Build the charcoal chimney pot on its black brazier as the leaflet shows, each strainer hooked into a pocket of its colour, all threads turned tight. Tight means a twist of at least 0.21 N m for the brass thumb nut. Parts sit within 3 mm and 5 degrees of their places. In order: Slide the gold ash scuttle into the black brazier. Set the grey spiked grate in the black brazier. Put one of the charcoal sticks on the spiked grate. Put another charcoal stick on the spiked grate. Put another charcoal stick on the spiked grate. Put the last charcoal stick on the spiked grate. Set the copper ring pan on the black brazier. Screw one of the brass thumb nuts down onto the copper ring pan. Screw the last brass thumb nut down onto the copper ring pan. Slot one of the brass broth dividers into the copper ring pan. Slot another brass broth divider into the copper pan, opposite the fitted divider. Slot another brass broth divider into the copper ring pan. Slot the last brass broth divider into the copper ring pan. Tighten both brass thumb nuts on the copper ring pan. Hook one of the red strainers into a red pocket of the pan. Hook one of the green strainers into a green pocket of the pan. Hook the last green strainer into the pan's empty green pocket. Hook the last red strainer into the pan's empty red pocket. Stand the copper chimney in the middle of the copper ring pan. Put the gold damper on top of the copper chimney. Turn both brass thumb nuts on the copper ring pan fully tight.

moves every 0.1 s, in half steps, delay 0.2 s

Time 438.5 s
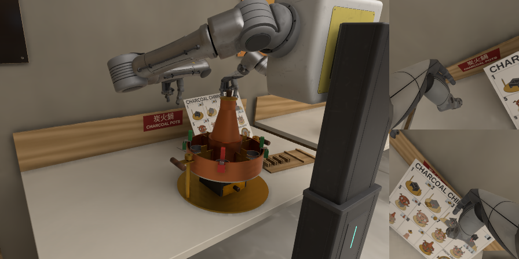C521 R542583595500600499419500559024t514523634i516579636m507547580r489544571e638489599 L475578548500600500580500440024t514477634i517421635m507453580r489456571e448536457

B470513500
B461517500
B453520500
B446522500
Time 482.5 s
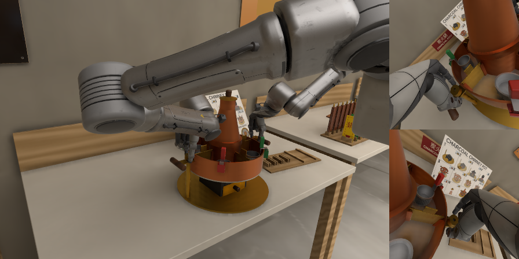C521 R562605511500600500471500596024t514523634i517579635m507547580r489543571e649520510 L494605464500600501530501405021t514475634i516423636m507453580r489456571e463533362

R502458497500474500500 L501458498500474500500
R503460500500466500500e528456507 L503460500499466502500
R503460500499462502500e529454505 L503458500499464502500
R501460498499462502500 L501458498499464502500
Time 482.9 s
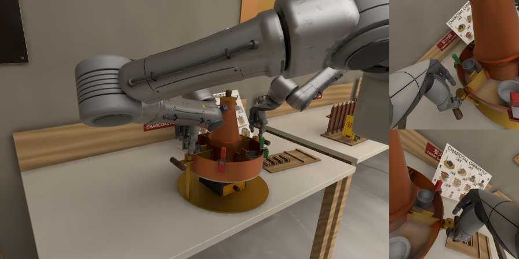C521 R562599511500600500465500594024t514523634i517579635m507547580r489543571e652515511 L494599464500600501536501407021t514475634i516423636m507453580r489456571e462530362

R501460498500462500500 L501460498499462502500e504494534
R501466498500462500500 L497466498499462502500
R500474497500462500500 L493476499499462502500
R500496497499468502500 L493498499499468502500
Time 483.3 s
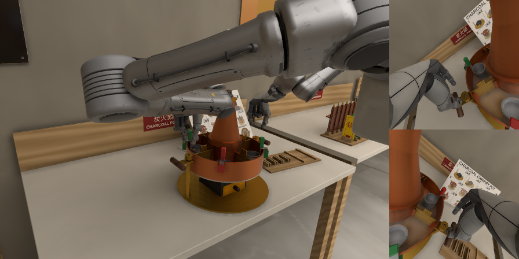C521 R562589512500600500438500578024t514523634i517579635m507547580r489543571e658505512 L494589464500600500562500421021t514476634i516423636m507453580r489456571e463530367

R500518497499476502500 L496520499499478502500
R500528497498486499500 L501528498499488502500
R500522497 L501522498
R502514497 L501514496
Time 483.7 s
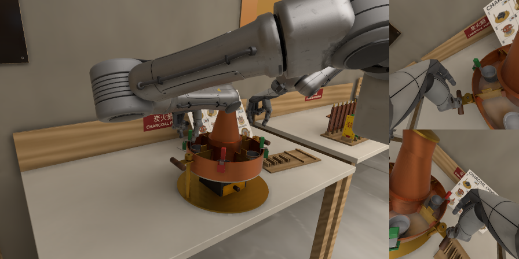C521 R562589511500600500421500562024t514523634i517579635m507547580r489543571e663503512 L493589464499600500578500437021t514476634i516423636m507453580r489456571e465532372

R502508497 L501508496
hold
hold
hold
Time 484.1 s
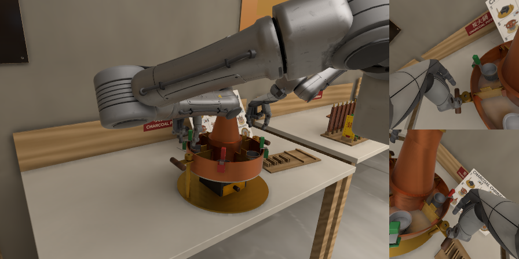C521 R562592511501600500420501560024t514523634i517579635m507547580r489543571e662505512 L493592464499600499579500439021t514476634i516423636m507453580r489456571e466535372

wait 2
R500498497 L498498499
hold
L500498497
hold
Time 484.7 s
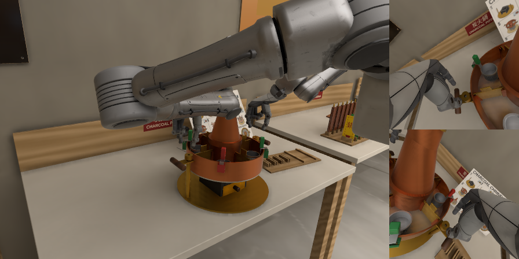C521 R562593511500600500420500560024t514523634i517579635m507547580r489543571e662505512 L492592464499600499579500439021t514476634i516423636m507453580r489456571e466535372

hold
R501518498e493514499 L507518498501498498500
R503538500e491528498 L511538499
R503546500e491532498 L511546499501498498500
R501542498e494530498 L508542499
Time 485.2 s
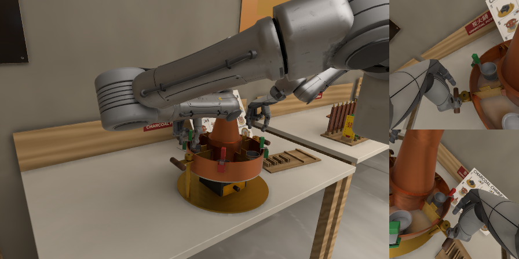C521 R562595511500600500420501560024t514523634i517579635m507547580r489543571e662506512 L493595463500600500580500439021t514476634i516423636m507453580r489456571e467536372

R501536498e492532497 L502536497
R501528498e495528496 L501528496
R501516496e494516498 L502518497
Re496508499
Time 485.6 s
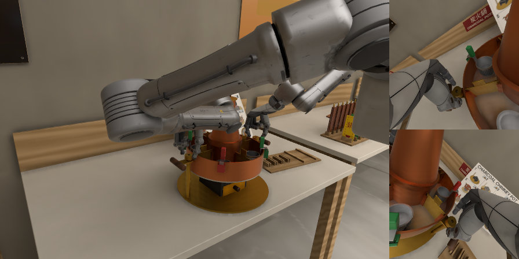C521 R562604512501600500420501560024t514523634i517579635m507547580r489543571e661513511 L494604464500600500580500440021t514476634i516423636m507453580r489456571e469541372

hold
hold
R501498498t500501500 Lt500499501i500503500
Rt501504500i500497500 Lt501496501i500506500
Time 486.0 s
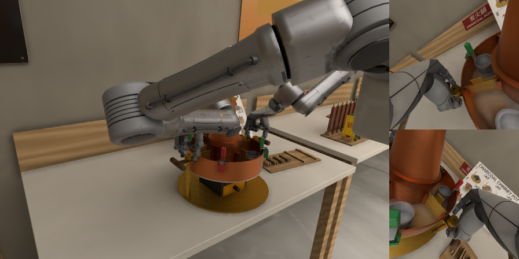C521 R562605511500600500420501560024t514523634i517579635m507547580r489543571e660515511 L494606464500600500580500440021t514476634i516423636m507453580r489456571e469542372

Lt501495500
Rt500504500 Lt501494500i500506500
Rt500503500i499497500 Lt501494500i500506500
Li500502500
Rt500503500i499497500 Lt500499499i500504499
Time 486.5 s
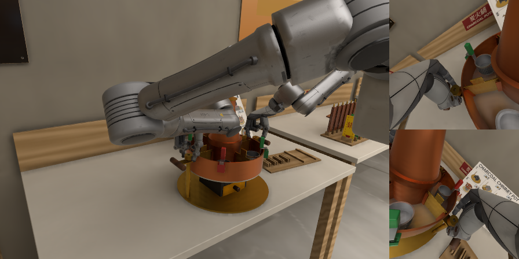C521 R562606511500600500420500560019t515527634i517576635m507547580r489543571e661515511 L494605464500600500580500440014t515471634i517428636m507453580r489456571e469542372

Rt500498500i500496500 Lt501485495i502518494m500500498r500500499
Lt503470489i505532487m500500496r500500497
Ri500496500 Lt505461483i508540480
Ri500496500 Lt504461482m500500496r500500497
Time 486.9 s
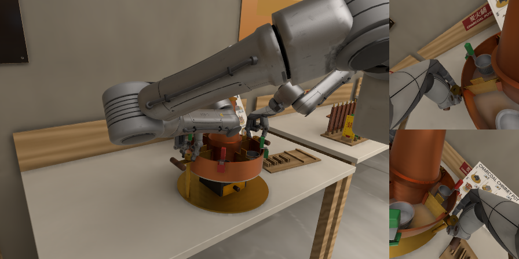C521 R562606511500600500420500560017t515527634i516573635m507547580r489543571e661515511 L494606464500600500580500440010t515469634i516431636m507453579r489456571e469542372

Ri500496500 Lt505461482i506539480m500500497r500500497
Ri500496500 Lt505461482m500500497r500500497
Rt500505500i500496499 Lt505462483m500500497r500499497
Rt501517496i502484495m500500498r500500498 Lt505462482m500500497r500499497
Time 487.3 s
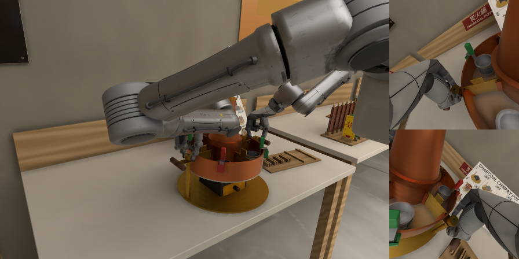C521 R562605511500600500420500560017t515526634i516570636m507547580r489543571e661515511 L494606464500600500580500440009t516468634i517432636m507453574r489456566e469542372

Rt503530490i505471488m500500496r500500497 Lt505462482m500500497r500499497
R501498498500502500500t503532488i506468486r500500497 Lt505461482m500500497r500499497
R501498498502508501500t503533487i505467484m500500497r500500497 L501498498500508500500t504462483m500499497
R500498497502518501500t504536485i503465482m500500497r500500497 L501498498500518500500t504462483r500499498
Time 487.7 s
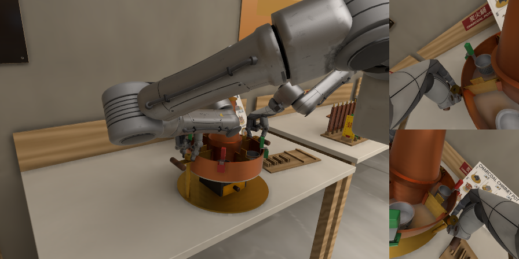C521 R562606511500600500420500560012t515529634i518568635m507547578r489543570e661515511 L494606464500600500580500440009t516468634i516432635m507453571r489455563e469542372

R503498500500532500500t504537484i505464481m500500497r500500497e483512499 L501498498500530500500t504462483r500499499e484476485
R503498500500542500500t504537484m500500497r500500497 L500498497500540500500t504462483m500499499r500499499
R504498501500548500500t504536485m500500497r500501497 L500498497500548500500t504462483
R504496501501550498500t504536485m500500497r500501497 L501498498501552498500t504462483
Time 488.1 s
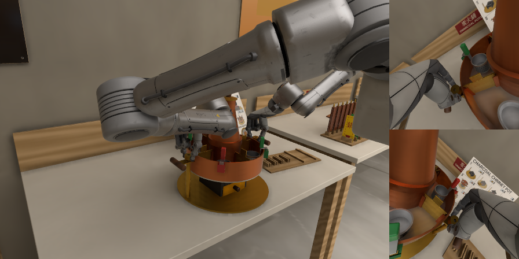C521 R561606511500600500431500573009t515531633i519566635m507547573r489543565e659517511 L494606464500600500569500428009t516467634i516431636m507452568r489454561e468540370

R506498502501550498500t504535485i505465482m500500497r500501497e461518498 L501498498501550498500t504462483e482462478
R506498502501544498500t505536485m500501497r500501498 L501496498501544498500t504462483
R510498503501532498500t504533485 L507496501500532500500t504463483i508539480
R518498506501518498500t504530486i505472484r500502499 L510496500500518500500t504464483
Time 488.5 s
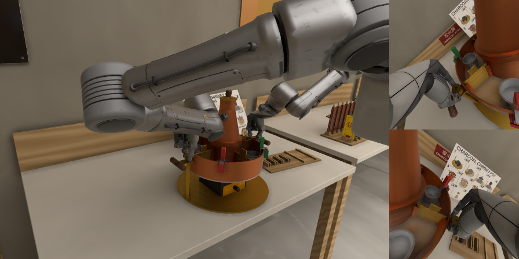C521 R560605510499600499459500591002t516536632i519562634m507547570r489545562e653522510 L493606463500600500541500409008t516466634i516432635m507451568r489454560e464533364

Rt504530486m500501499 L512496501t503468486i507535483
Rt503530486 Lt503464483i508539480
R518498504500504497500t503530486 Lt503464483
Rt503530486 Lt503464484
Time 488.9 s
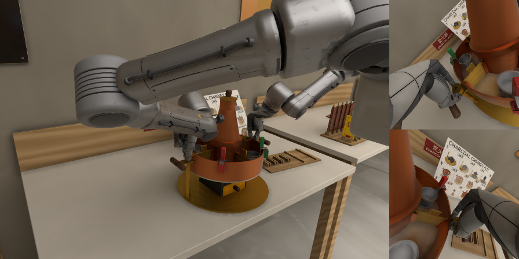C521 R559605510499600500469500595001t516537632i519559633m507548568r489546561e650524510 L493606463500600500530500405007t516466634i516432635m507451568r489454560e462530362

Rt503530486 L512496501500502500500t503464484
R506498499500500500500t503530486 L506496499500500500500t503464484
Rt503530486 Lt503464483
Rt503530486 Lt503464483
Rt503530486 Lt503464483
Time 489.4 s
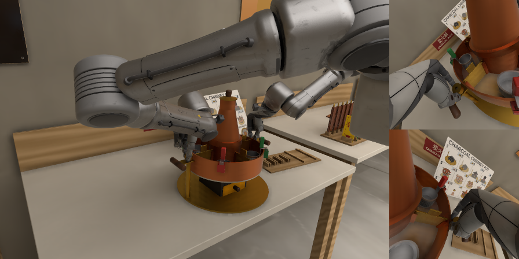C521 R559606510499600500469500595001t516537632i519559633m507549567r489547560e650524510 L493606463500600500531500405007t516465634i516433635m507451568r489454560e462530362

R503498500500500500500t503530486 L503498500500500500500t503464484
Rt503530486 Lt503464484
Rt503530486 Lt503465484
Rt503530486 Lt503465484
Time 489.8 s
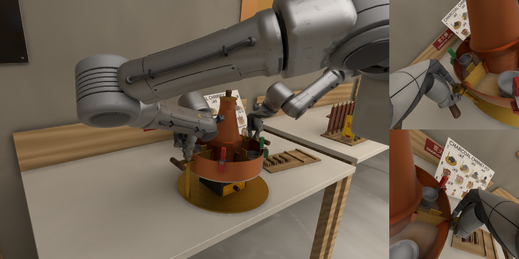C521 R559606510499600499468500595001t516537632i519559633m507549567r489547560e650524509 L493606463500600500531500405007t516465634i516433635m507451568r489454560e462530362

R503498500500500500500t503530486 L503498500t503464483
Rt503530486 Lt503464484
Rt503530486 Lt503465484
Rt503530486 Lt503465484
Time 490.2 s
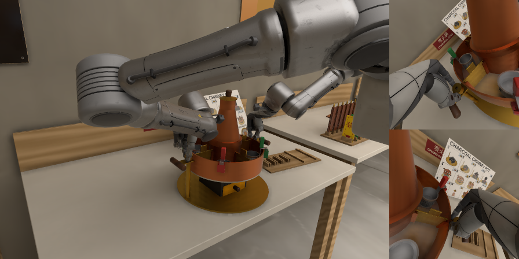C521 R559606510499600499467500595001t516537632i519559633m507549567r489547560e650524509 L493606463500600500531500405007t516465634i517433635m507451568r489454560e462530362

R501498498t503530486 Lt503465484
Rt501517494i502484493 Lt501479492i504523491
Rt500502500i500499500 Lt500498500i500502500
Rt500499500i500501500 Lt500501500i500499500
hold
Rt500500499i500500499 Lt500500499i500500499
Rt500499500i500501500 Li500500499
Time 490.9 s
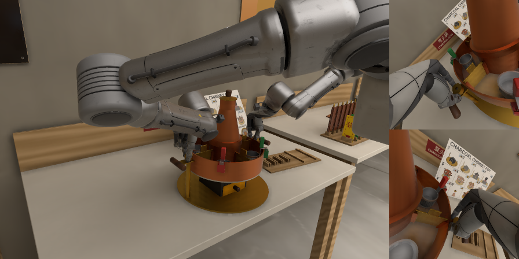C521 R559605511498600499467500594003t516535633i518560633m507549567r489547560e650524510 L493606463500600500531500405010t516468634i516431636m507451568r489454560e462530362

Rt500496500i500504500 Lt499503500i500496500
Rt498490501i498513502m500499505r500498505 Lt499508500i500492500m500501505r500502505
Rt498488502i498517502r500499506 Li500492500m500501506r500501506
Rt498487502i498515502m500499509r500499506 Lt499505500i500496500m500500506r500501507
Rt498490502i499505501m500499508r500499506 L500498497t500501500m499500507r500501506
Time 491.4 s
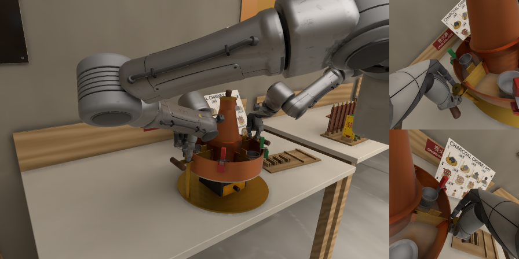C521 R559606511499600499467500595012t515531633i518569634m507548570r489545563e649524509 L493606463500600500531500405018t515473634i516425635m507452570r489455563e462530362

Rt499493501m500500506 Li500501500m499500506r500501505
Rm500500504r500499504 Lm500501504r500501503
Rt500498500 Lm500500502
Rt500499500i500499500 Lm500500502
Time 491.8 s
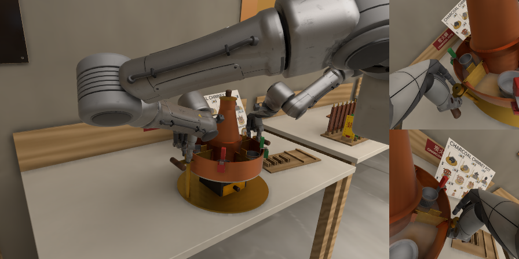C521 R559606511499600499467500595026t514520635i516578636m507547579r489544570e649524509 L493606463500600500531500405022t514476634i516423635m506453578r489456570e462529362

Rt500501500 Lr500500501
Rt500502500
hold
Rt501503500
L503498500500502500500
Rt501503500
Rt501504499
hold
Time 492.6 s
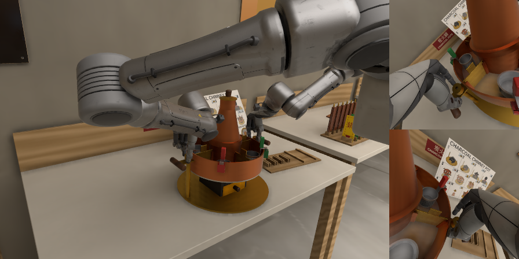C521 R559606510499600499467500594024t514522635i516577636m507547580r489544571e649524509 L493606463500600500530500405021t514476634i516423635m507453580r489456572e462529362

Rt501504499
hold
R507496501501504498500 L506498499t500495499i500505499m500500499r500500499
R515496504501506498500 L510498500t500500501i500501500m500501500
R513498503501506498500t500501500 L510498500t500494499i501506499m500500499r500500498
R507496501t500499501 L506494499t500503501i500498501m500500501r500500501
R503478500 L504478498500502500500r500500501
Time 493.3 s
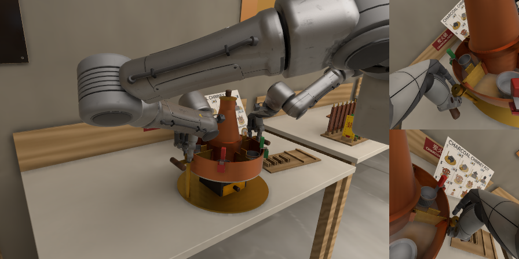C521 R561605511499600500469500595020t515526634i516577636m507547580r489544571e650524509 L494606463500600500530500405018t515473633i516425635m507453579r489456571e462530363

R503456500503496500500t500499500 L504456498500504500500
R507442498506484502500t500499500e518458509 L508432496500512500500
R511436499508472503500 L518414494500524500500
R522432502510466503500 L534406489500532500500
